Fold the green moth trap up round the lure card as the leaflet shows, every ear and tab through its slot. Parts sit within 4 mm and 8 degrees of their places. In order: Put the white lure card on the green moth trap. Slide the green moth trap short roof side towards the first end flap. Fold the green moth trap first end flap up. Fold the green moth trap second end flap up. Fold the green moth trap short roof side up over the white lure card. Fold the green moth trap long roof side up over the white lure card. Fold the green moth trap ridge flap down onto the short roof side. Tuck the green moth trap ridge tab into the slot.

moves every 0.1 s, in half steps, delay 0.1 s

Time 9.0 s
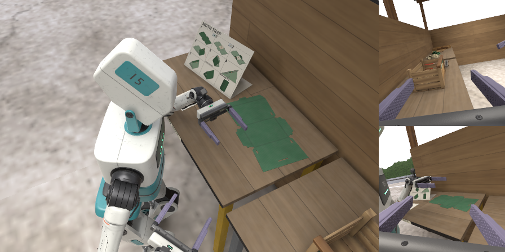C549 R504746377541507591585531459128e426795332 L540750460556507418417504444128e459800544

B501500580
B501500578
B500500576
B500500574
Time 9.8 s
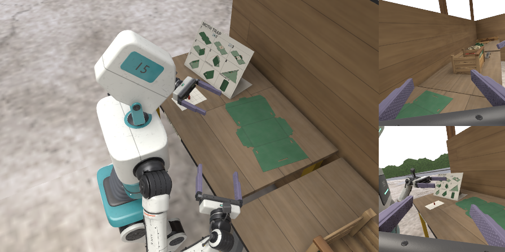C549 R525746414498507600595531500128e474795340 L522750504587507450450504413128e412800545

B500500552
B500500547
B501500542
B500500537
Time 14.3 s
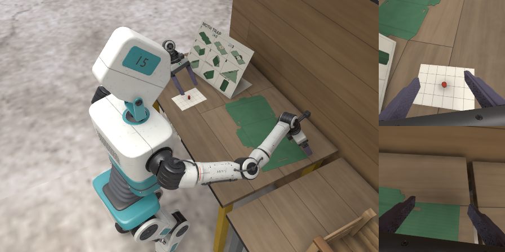C549 R637809487549585517533500405118e552761421 L498804581541583462432500427099e412770565

L498552498
L499556496
L500546498
L500536500
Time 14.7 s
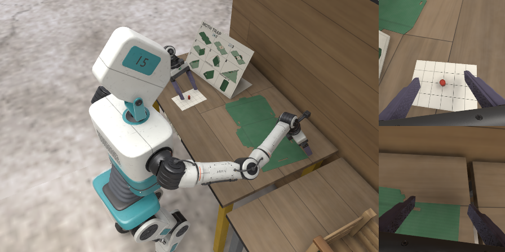C549 R637809487549585517533500405118e552761421 L498815580541583462432500427099e410774564

L500530500
L500518500
L500506500
hold
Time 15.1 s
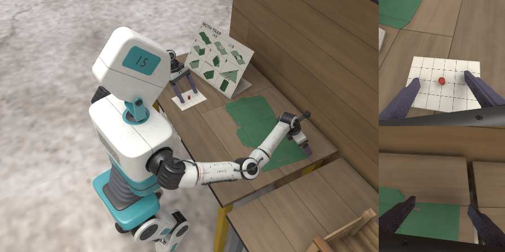C549 R637809486549585517533500405118e552762421 L498819580541583462432500426099e410775563

hold
L500500500500500500460
L500500500500500500460
L500500500500500500460
hold
L500500500500500500460
L500500500500500500460
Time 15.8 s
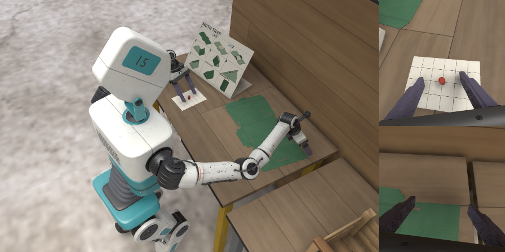C549 R637809486549585517533500405118e552762421 L498819580541583462432500426060e410775563

L500500500500500500460
L500500500500500500460
L500500500500500500460
L500500500500500500478
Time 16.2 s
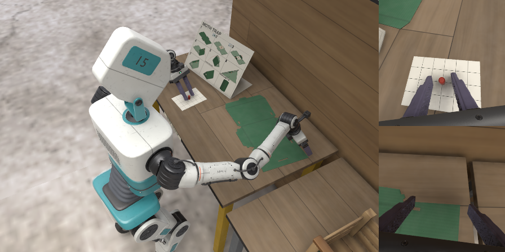C549 R637809486549585517533500405118e552761421 L498819580541583462432500426020e410775563

hold
hold
L500500500500500500496
L500500500500500500504
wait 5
R500526500 L500488500e504502499
R498550500 L500478500
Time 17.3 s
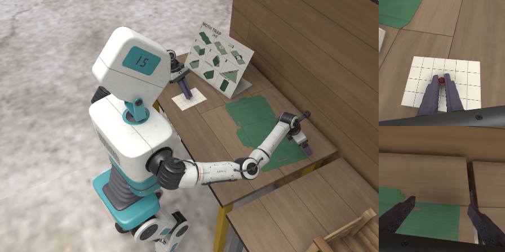C549 R637811487549585517533500405118e552762421 L498818580541583462432500426013e410775563

R498552500 L500474500
R500536500 L500472500
R498528500 L500472500
R498522500 L500474500
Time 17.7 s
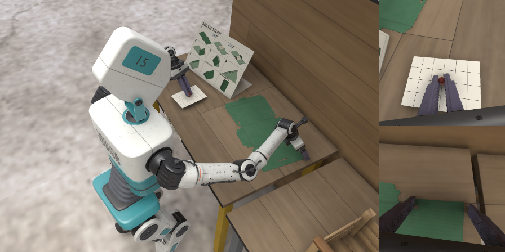C549 R636820486549585517533500405118e551765421 L498812580541583462432500426013e411773564

R500512500 L500484500
hold
L502502500
hold
hold
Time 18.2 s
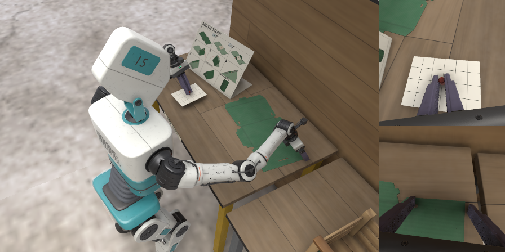C549 R636820486550585517533500405118e551766421 L498810580541583462432500426013e411773564

hold
L502502500
L504502501
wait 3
R500508500500500500493
R500504500500500500486
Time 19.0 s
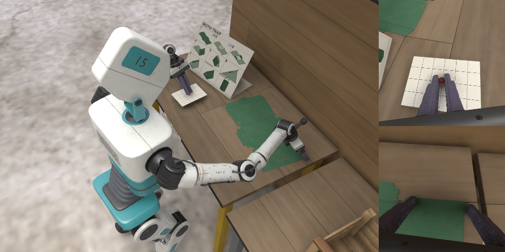C549 R636820486550585517533500405118e551766421 L498810580541583462432500426013e411773564

R500502500
hold
hold
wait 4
R481500484500502500500
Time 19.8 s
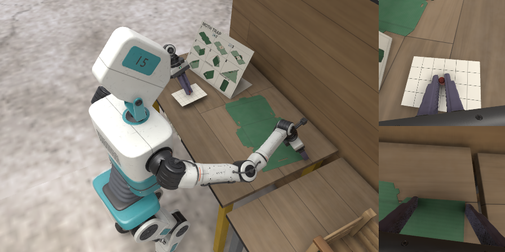C549 R636820486550585517533500405107e551766421 L498810580541583462432500426013e411773564

R459498468500504502500
R443498457500506502500
R433498457500508500500
R429500458500508500500
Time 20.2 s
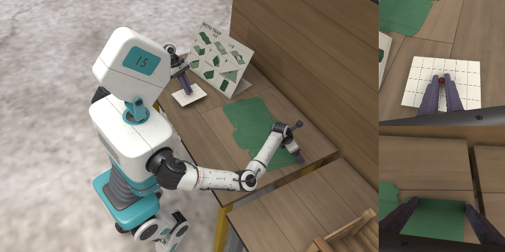C549 R626820480550585515529500404107e550773406 L498810580541583462432500427013e411773564

R428500462500508502500
R425500468500508502500
R422500473500508502500
R419500477500508502500
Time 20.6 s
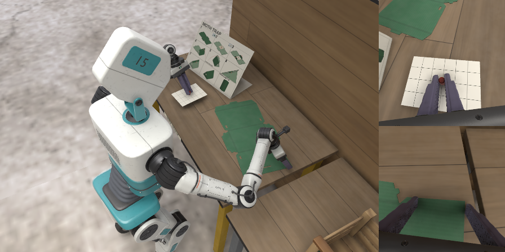C549 R610820472551585513524500403107e547777394 L498810580541583462432500426013e411773564

R420498481500508500500
R427498488500508500500e495504485
R440500493500508502500e504490491
R466500496e505488495
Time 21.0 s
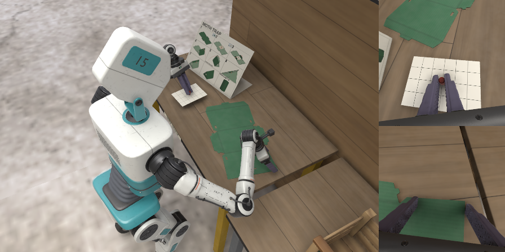C549 R593820469552585510518500402107e546778390 L498810580541583462432500426013e411772564

hold
hold
hold
R500500500500500500507
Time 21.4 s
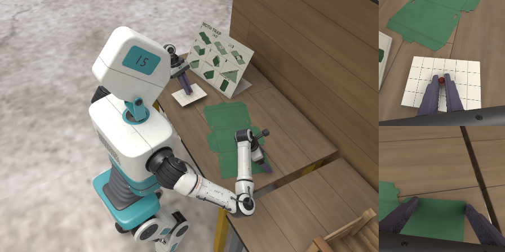C549 R591820469551585509517500401107e546778389 L498810580541583462432500426013e411772564

hold
hold
hold
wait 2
R500476500 L516498479500504500500
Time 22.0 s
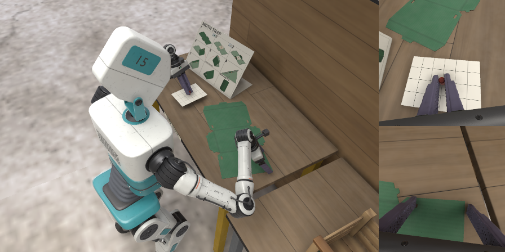C549 R591820469552585509517500401114e546778389 L498810580541583462432500426013e411772564

R498452502500498500495e520466502 L535498456500508500500
R489446504498492500500e523462498 L543498447500508500500
R476456510498484500486 L543498447500508500490
R460476517500476500500 L543498447500508500500
